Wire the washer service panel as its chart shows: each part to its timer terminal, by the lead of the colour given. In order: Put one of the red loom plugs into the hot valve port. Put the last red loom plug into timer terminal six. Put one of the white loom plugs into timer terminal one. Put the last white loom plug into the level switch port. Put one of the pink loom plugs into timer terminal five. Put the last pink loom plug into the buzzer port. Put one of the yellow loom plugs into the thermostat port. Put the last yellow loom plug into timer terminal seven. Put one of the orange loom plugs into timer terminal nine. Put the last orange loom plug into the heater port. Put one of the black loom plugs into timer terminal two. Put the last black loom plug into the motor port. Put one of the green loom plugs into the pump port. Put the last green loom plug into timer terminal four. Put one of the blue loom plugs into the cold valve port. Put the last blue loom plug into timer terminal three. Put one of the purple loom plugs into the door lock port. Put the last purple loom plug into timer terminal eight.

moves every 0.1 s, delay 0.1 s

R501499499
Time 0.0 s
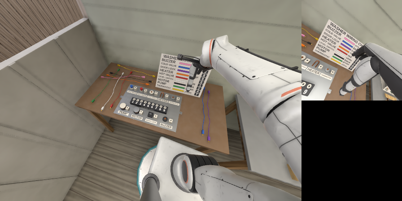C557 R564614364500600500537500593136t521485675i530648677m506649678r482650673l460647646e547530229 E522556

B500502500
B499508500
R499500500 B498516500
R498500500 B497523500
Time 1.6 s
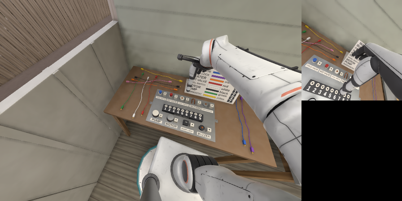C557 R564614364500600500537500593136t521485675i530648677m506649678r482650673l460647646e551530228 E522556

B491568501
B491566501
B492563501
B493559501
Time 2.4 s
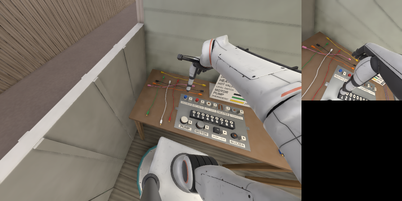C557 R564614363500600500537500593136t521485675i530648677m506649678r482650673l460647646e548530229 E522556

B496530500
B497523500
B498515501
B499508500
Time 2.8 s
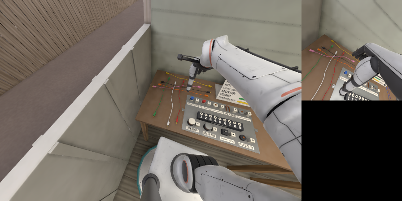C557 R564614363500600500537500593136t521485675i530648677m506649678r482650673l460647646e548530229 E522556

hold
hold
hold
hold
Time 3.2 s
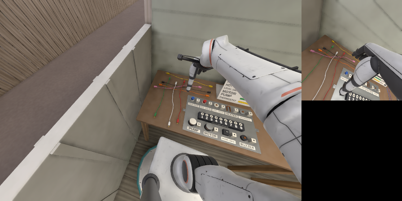C557 R564614363500600500537500593136t521485675i530648677m506649678r482650673l460647646e547530229 E522556

hold
Ri498500500m500488500r500497501
Ri496500500m500457491r500465500l501486506
Ri493500499m501426462r501423476l505444506
Ri494500499m503433441r503420439l510414475
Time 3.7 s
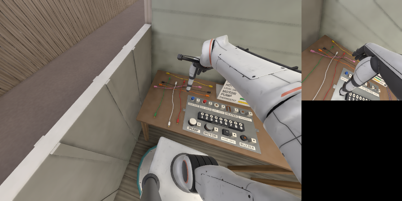C557 R564614364500600500537500593133t521485675i528648677m506629676r482637674l460643648e547530229 E522556

Rm506464443r504453426l509432438
Rm502490474l505471442
Rm500497490l500498467
Rm500500495l501500493
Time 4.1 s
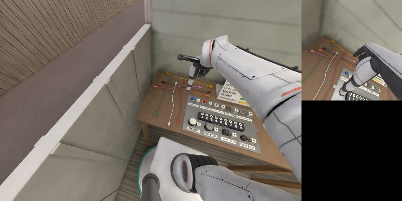C557 R564614364500600500537500593100t521484675i522648676m509562611r486557598l470554596e547530229 E522556

Rr500500498l501500497
Rl501500498
Rl500501496
Rl500501498
Rl500501499
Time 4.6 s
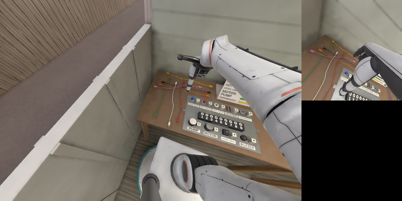C557 R564614364500600500537500593100t521484675i522648676m509562606r486557594l470554586e547530229 E522556

hold
R501499500t500502501i500491502
R503498505500501500500t500507501i500485502
R505498511499503501500t500512501i500483501
R508508521497510503500t500513501i500487500
R511520529496517505500i500488500
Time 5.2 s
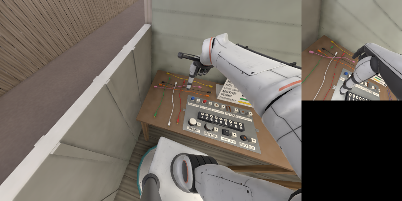C557 R565613366499600499539501592086t521490676i522632678m509562606r486557594l470555585e547529233 E522556

R513529534497522506500i500487500
R514531535498526506500t500504498i500487498
R514531534500528504500t500509499i500487490
R513530532502528502500t500511500i501488482
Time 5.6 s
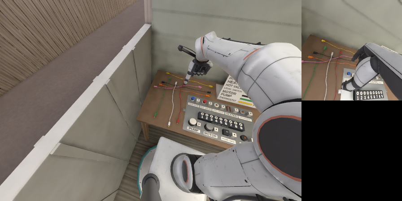C557 R569625380489599495565511575066t522501677i522615677m509562606r486557594l470555585e549529255 E522556

R511529529504528501500t500513500i502489482
R510527528505528500500t500512499i502491490
R510528527507528499500t500511495i501497497
R509528526509527497500t500510489i500498499
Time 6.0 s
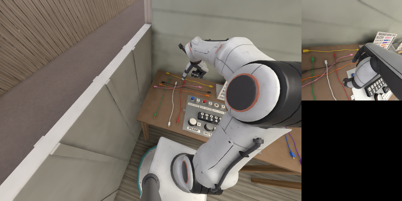C557 R574636392485599503588512546045t522515677i524600658m509562606r486557594l470555585e550534276 E522556

R509529526510527496500t501511482i500499500
R508530527512526496500t502511484
R508532527513525495500t500507495i500498500
R507534527514524494500t499507502i501490496m500500497r500500497l500500497
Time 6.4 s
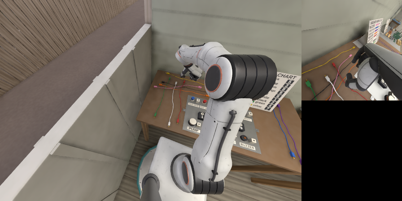C557 R579651407495597522600505503026t523532658i524597657m509562606r486557594l470555585e549543293 E522556

R507537529516524493500t500499498i499500500m500500499r500500501l501500500
R508539530517522493500t501499495i499503501m500500501r500500501l500500501
R508538527516517494500i499505502
R507536523514512495500t500502499i500501500
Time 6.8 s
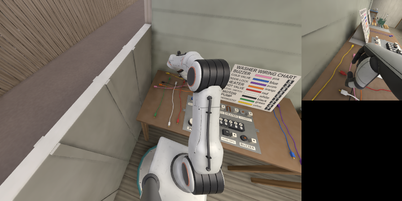C557 R583667421515590542595499467022t523535656i524595656m509562605r486557594l470555585e545559311 E522556

R504531514508507497500t500502500
R502525505
R501513500
hold
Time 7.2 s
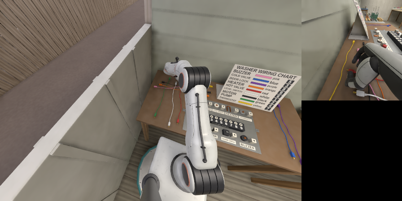C557 R586681428525583550590500456021t524537655i524596656m509562606r486557594l469555585e543573321 E522556

hold
hold
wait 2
R501497498
hold
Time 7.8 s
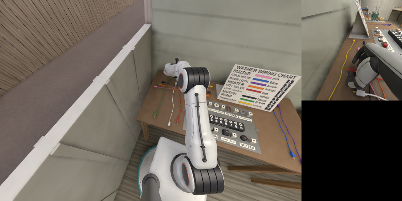C557 R586682429524583550590500456021t524537655i524596656m509562606r486557594l469555585e543574321 E522556

hold
hold
R500506498t501505500i501495500
R500512497
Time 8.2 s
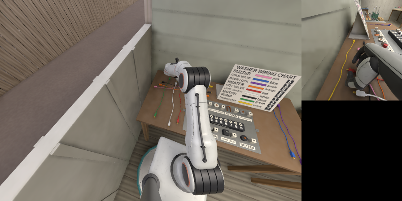C557 R586682428524583550590500456021t524537655i524596656m509562606r486557594l469555585e544573321 E522556

R500515497501499500500i500495500
R500514498t500502500i500496500
R501512497
R501507498t500502500
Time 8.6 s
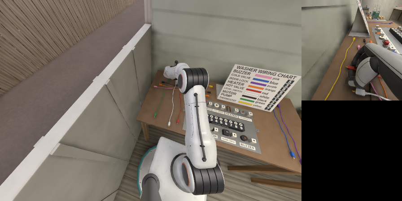C557 R586688428524583551590500457013t525542655i525590656m509562606r486557594l469555585e543576322 E522556

R500503498t500500499i500498499m500500499l501500499
Rt500506497i501493497m500500496r500501497l501500497
Rt499500500i500499500m499500500r500500501l501500500
Rt500505499i500496499m500500499r500500498l500500499
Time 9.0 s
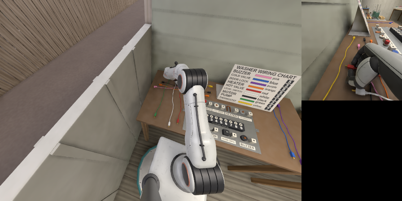C557 R586690428524583550590500457008t525544653i525586655m509562604r486557593l470555584e543577323 E522556

R500502499t500500502i500500502m500500502r500500502l500500501
Rt500503501i500497501r500500501
Rt500503501i500497501
Rt500504500i500495500
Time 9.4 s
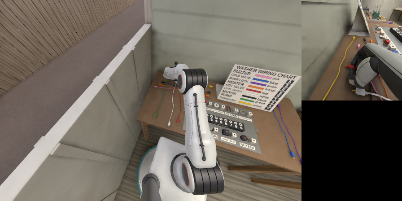C557 R586690428524583550590500457005t524547654i525585656m509561604r486557593l470555584e543577323 E522556

Rt500504500i501495500
Rt500504499i501495498
Rt502515493i503485492m500500497r500501497l501501497
Rt503524487i505477485m500500495r500500496l501501496
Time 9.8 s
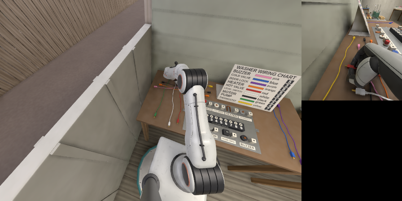C557 R586689428524583550590500457000t525550655i526581657m509561605r486557594l470555584e543577323 E522556

Rt503527485i505475483r500500496
Rm500500495r500500496l501501496
Rm500500496r500500496
Ri505474483m500500496r500501496l501501497
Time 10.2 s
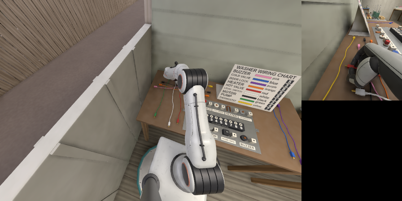C557 R586690428524583550590500457000t525551654i526581657m509562599r486558589l470557580e543577323 E522556

R500501499m500500496r500501496l500501497
R500498499m500500496r500501496l500501497
R500493499m500500496r500501496l500501497
R500485499
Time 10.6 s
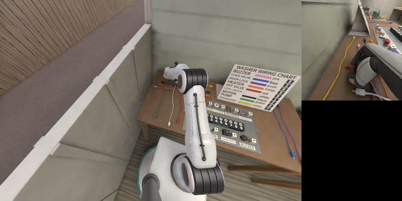C557 R586689428524583550590500457000t524552654i526581657m509562593r486559584l469558576e544577323 E522556

R500480498t504525486i505475484m500501497r500501497l500501497
R500485498t503521489i504479487m500501497r500501496l500501497
Rt503517492i503483490m500501497
Rt502512495i502487493m500502498r499501497l500501498
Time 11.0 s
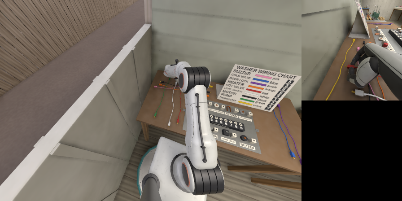C557 R586684428524583551590500457000t524552654i526581657m509562590r486559581l469560573e544573320 E522556

Rr499502499
R501497499m500501500l500500501
R501488498
R503477495499500500500
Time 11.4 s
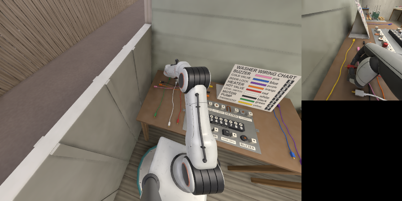C557 R586683428524583551590500457000t524551654i526581657m509564587r485561578l468561571e544573320 E522556

R508470486494498497500t502514494i503486492m500500501r500500501l501499501
R514468476487496495500t502512494i503487493
R518467470481494493500t502514494i503486492
R521468467476493492500t503516492i503483490
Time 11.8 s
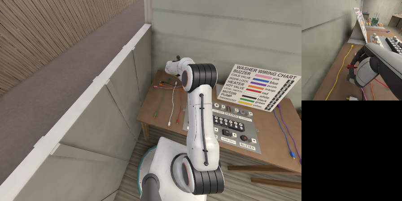C557 R588674423525585546591495459000t524552654i526581657m509564588r485561579l468560572e545565315 E522556

R521473467473493493500t503519491i503481489
R520479468473494494500t504522489i504478487
R521484469473495495500t504524487i505476485
R521490469472497497500t505526485i505474482
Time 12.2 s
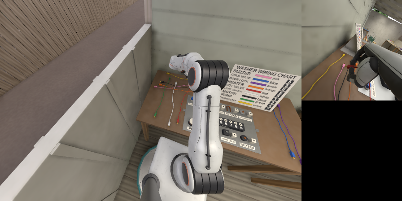C557 R598660406532594512593471478000t524552654i527581657m509564588r485561579l468560572e547559310 E522556

R521495469471498499500
R521499469471498501500
R522501468472499502500
R523503467472501504500
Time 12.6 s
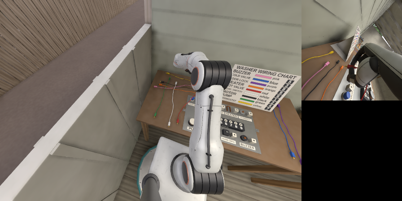C557 R607657391533591474594465497000t524552654i526581657m509564588r485561579l468560572e551560312 E522556

R524505466472502506500
R525506464473503508500
R527506461475505509500
R528508459477506510500
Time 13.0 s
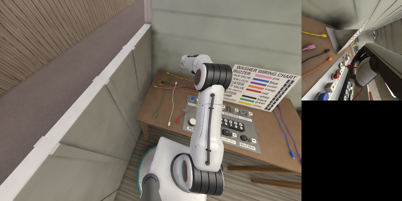C557 R617658374525575438596475508000t524552654i526581657m509564588r485561580l468560572e557566316 E522556

R522516467483505508500
R515523477490503505500
R507525488
R502522495499500500500t504525486i505475484
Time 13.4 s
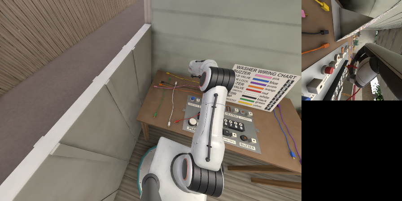C557 R625663360512559420599488506000t524552654i526581657m509564588r485561580l468560572e565573319 E522556

R499513499
Rt504522489i504478487r500501499l501500499
Rt504520490i504479488
Rt503516492i503483490m500500499r500501498
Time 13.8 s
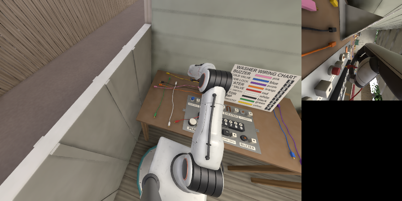C557 R626671358511557419599489505000t524552654i527581657m509564588r486561579l468560572e566576321 E522556

Rt503512495i503487493
hold
Rt502512494m500500501r499500500
hold
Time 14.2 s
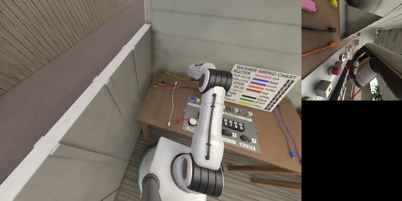C557 R626671358511558419599489505000t524552654i528581657m509564587r486562578l469560571e566576321 E522556

hold
R501502499501500498500
R501504499501500496500
R500504498
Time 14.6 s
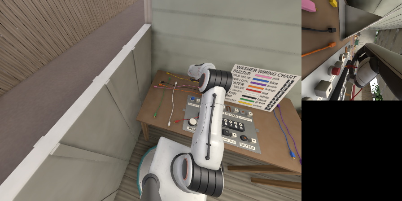C557 R626671358512558419599488505000t524552654i527581657m509565589r485562578l469560571e566576321 E522556

R500504498500500499500
R500505499
R500505499
R500503499
